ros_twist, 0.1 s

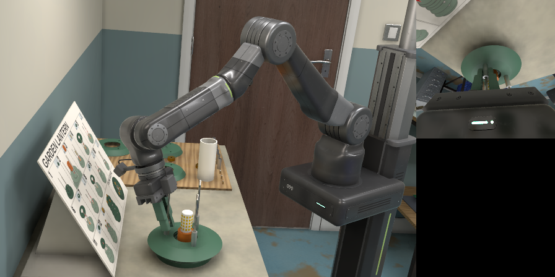R 676 39 890, -21 30 -93, -83 -56 1, 11. Base. Camera 1223 917 1478, -56 -76 -34, -82 56 9

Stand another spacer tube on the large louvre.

twist: {linear: {x: 0.000, y: 0.000, z: 0.000}, angular: {x: 0.00, y: 0.00, z: 0.00}}
gripper: {position: 0.026}
cmd_vel: {linear: {x: 0.000, y: 0.000}, angular: {z: 0.00}}
